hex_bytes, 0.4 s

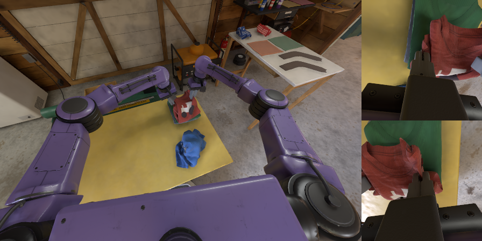R 72 561 531, -19 98 -6, 92 20 34, 5. L -54 561 485, 20 98 8, 91 -22 34, 2. Base. Head -8 58. Camera 688, 0 85 53, 100 0 0

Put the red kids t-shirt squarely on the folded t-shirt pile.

8E58639027FC8807DDFFF8EC7FA91D80887A820FFF800800800800800
